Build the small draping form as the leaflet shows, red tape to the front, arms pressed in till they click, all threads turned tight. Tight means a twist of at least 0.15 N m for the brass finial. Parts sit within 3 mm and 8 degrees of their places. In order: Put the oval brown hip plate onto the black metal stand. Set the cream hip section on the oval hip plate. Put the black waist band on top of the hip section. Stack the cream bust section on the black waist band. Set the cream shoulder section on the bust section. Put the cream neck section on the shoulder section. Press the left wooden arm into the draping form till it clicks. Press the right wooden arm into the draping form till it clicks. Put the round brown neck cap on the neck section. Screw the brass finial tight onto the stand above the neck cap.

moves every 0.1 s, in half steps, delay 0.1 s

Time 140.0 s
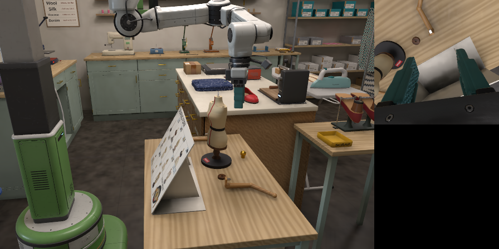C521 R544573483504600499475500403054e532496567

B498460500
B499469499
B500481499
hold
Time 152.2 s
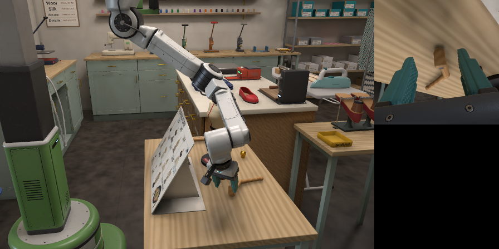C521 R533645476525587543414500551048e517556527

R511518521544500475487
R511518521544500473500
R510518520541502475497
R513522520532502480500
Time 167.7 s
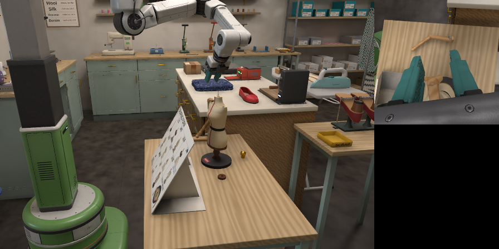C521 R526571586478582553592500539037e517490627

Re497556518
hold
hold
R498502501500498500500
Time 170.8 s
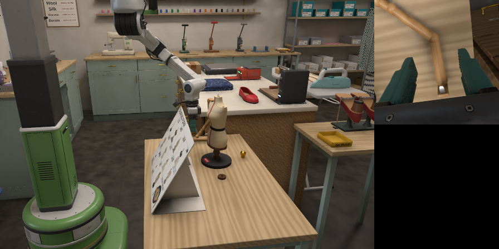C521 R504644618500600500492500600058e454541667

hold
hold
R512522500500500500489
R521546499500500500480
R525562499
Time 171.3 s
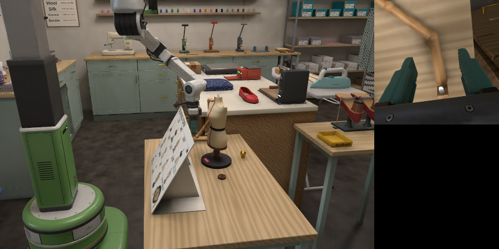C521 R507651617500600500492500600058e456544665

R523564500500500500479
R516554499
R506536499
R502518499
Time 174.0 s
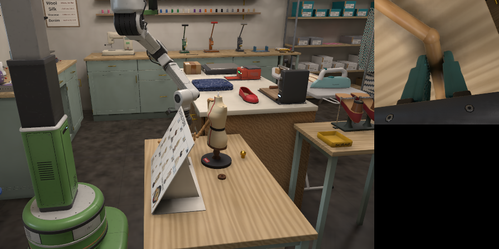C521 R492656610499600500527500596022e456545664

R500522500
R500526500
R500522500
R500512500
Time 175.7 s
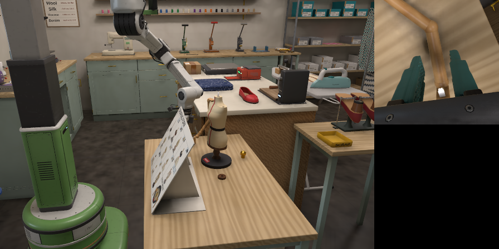C521 R496647610479598506526499597049e466542662

R539460487515496561512
R544472487516496563500
R545478486516496563500
R543482485514498557500
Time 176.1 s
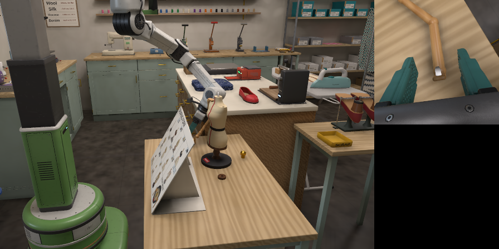C521 R505641607438577515523500597057e491545646

R538484488512498549500
R530490491510498539500
R520494495507498526500
R511498498503498512500
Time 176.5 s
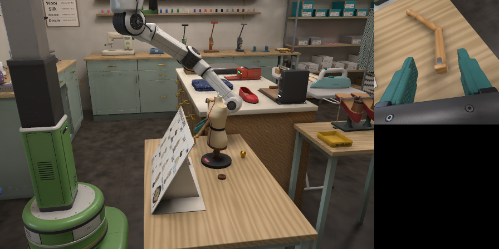C521 R511639605420558518522500598057e503552628

hold
hold
hold
hold
R495520503500500500489
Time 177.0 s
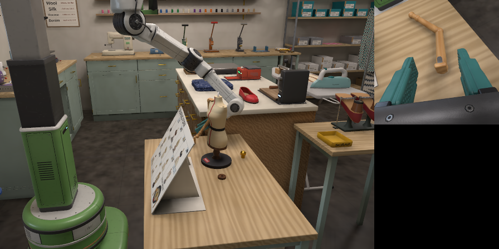C521 R511640605420558517521500598057e503552626

R492542503500500500480
R490556504
R492558503502498499500
R496548500
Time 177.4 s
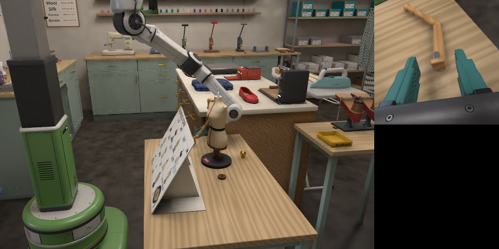C521 R509650606420557517521500598041e502559620

R498532501500500500500
R501516502
hold
R500500500
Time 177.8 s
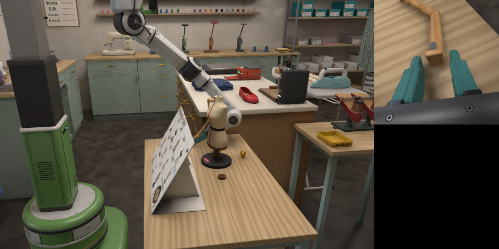C521 R509655606420557517521500598037e502562616

R500500500500500500463
hold
hold
hold
hold
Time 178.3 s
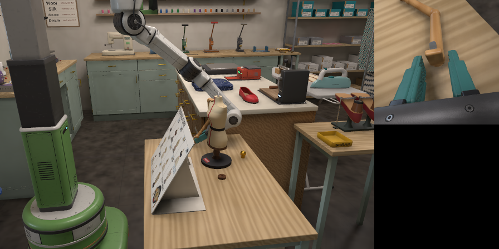C521 R509655606420557517521500598022e502562616

hold
hold
hold
R500472500e505474527
R506444501500502496500
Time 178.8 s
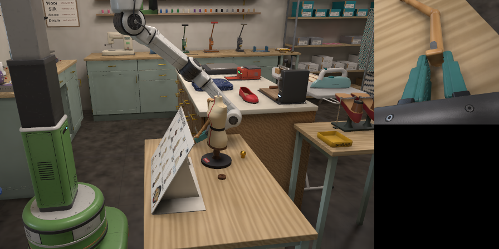C521 R509654606420557517521500598021e502560618

R525424503498506489500
R544414503495510484500
R563412506493514478500
R572416507491516475500e521422537
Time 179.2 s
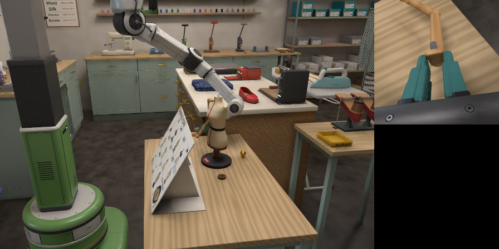C521 R518636607429567521528500596021e505546631

R576420505491518475500e520422528
R576420505490518473500e516426525
R576420505490518473500e509430525
R578418503488518472500e506430525
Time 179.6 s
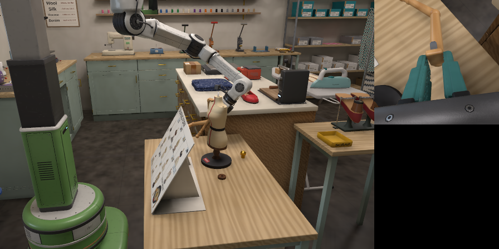C521 R534619608447581524540500591021e508530637

R578420503486518473500e502434522
R578418503486518473500e502440518
R577418502485518476500e498444515
R576420497484518475500e497450514
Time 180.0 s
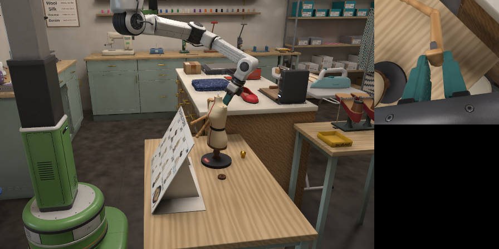C521 R551601608467592520552500585021e508516641

R576420486480520472500e496456512
R575424470479522471500e495460510
R569436445477524470500
R558452419475524471500
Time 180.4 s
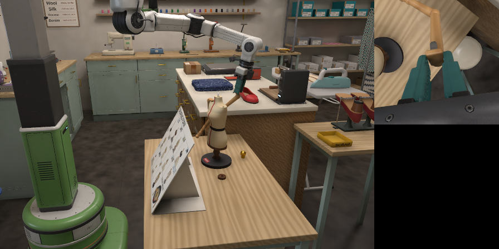C521 R565587604487599511564500577021e507508643

R544466400474522474500e508504490
R530484389475520475500e510510486
R517494383475520478500
R504498382475520478500
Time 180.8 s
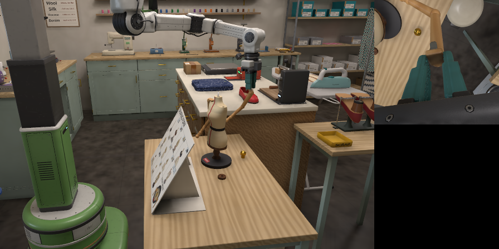C521 R574581579508599491577500564021e509511640

R484500387473522479500e496536500
R464502393468522480500e486538511
R438502409467522481500
R420504425468522482500
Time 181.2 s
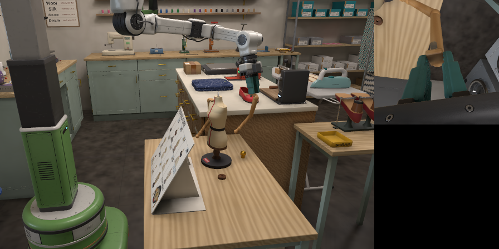C521 R569581558519594470585500553021e507519642

R414504445473520486500
R420504463478516490500e455542533
R437502478484512493500
R455502485488508496500
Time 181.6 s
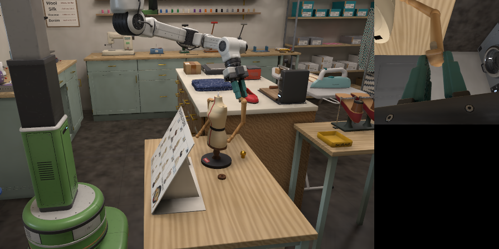C521 R551582547522584450592500540021e497529648

R477500493
hold
R500500500
hold
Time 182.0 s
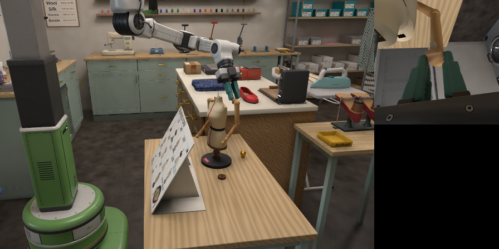C521 R548582546522582447592500539021e496531650

hold
hold
R480502498500498500500
R462504495500496500500
R454504494500496500500
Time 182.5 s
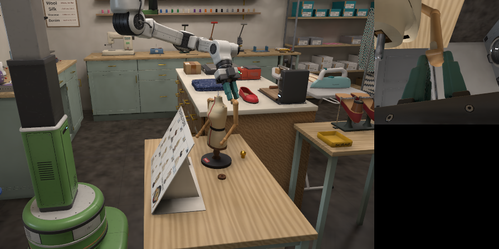C521 R544583546523582448592500540021e494531651

R458506493500496500500
R471508495
R485510498
R494514499e500500500
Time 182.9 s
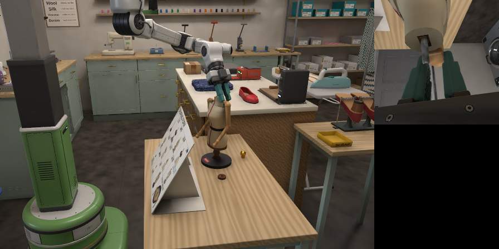C521 R538585545524582448591500542021e492533652

R499514498e502500499
R500508500e501502497
hold
hold
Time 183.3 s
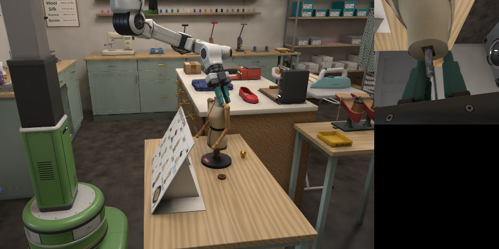C521 R538587545524582448591500542021e492533651

hold
R497508499500504500500
R497514499500506500513
R497510499500504500500
hold
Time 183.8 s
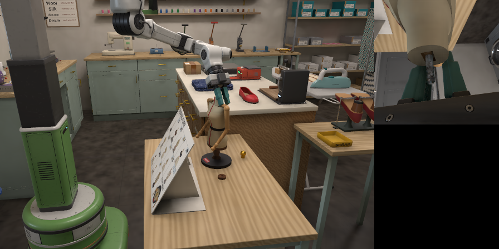C521 R537588544523582447592500539021e492534651

hold
hold
hold
hold
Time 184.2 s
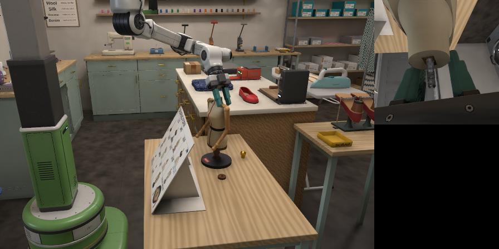C521 R537589545522582447592500539034e492534651

R500488500
R500480500
R499484498
R499494498
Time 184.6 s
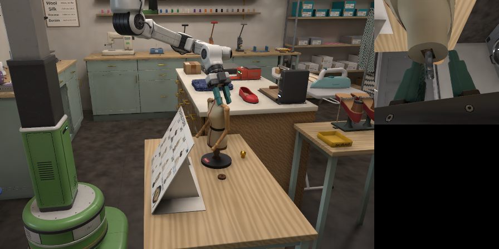C521 R537586545523582447592500539034e492533651

R500498500
R500498500500502500466
hold
R500500500500500500500
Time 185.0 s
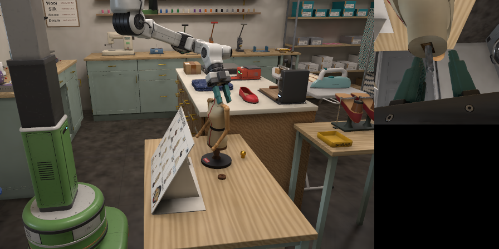C521 R537586544522582447592500538034e492532651

hold
hold
hold
hold
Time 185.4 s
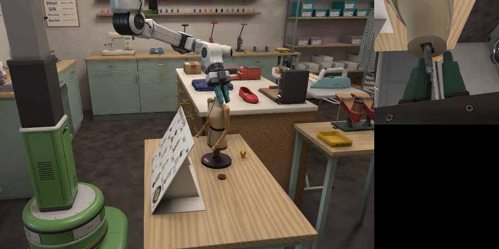C521 R537586545522582447592500539006e492533651

hold
hold
R500506500
R499514498
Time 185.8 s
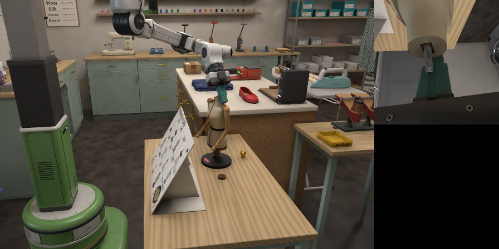C521 R537586544522582447592500539000e492533651

R501518497
R501520497
R502526496
R503530493
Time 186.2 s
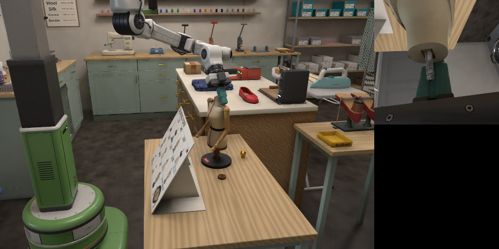C521 R537587544523582447592500539000e492534651

hold
R501530494
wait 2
R501520497
R500508500
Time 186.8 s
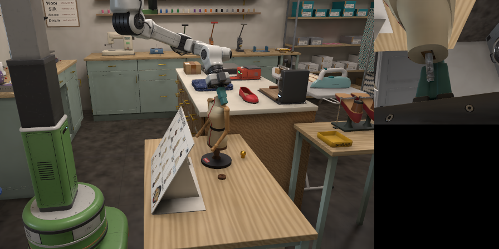C521 R537587544522582447592500539000e492534651

R500500500
R500492500503500501539
R499492498500500500500
R500494500
